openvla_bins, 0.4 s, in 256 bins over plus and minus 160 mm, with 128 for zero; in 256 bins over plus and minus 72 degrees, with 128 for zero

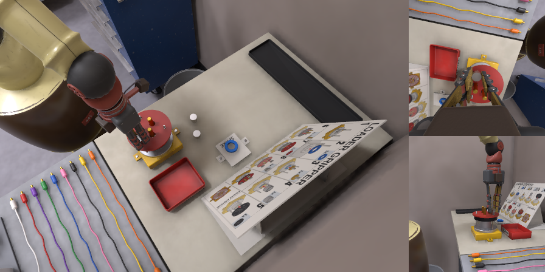R -187 7 704, 5 42 91, -75 -58 31, 22. Base. Camera 784, -5 -41 -91

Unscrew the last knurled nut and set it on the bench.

128 128 128 124 103 72 0 128 128 128
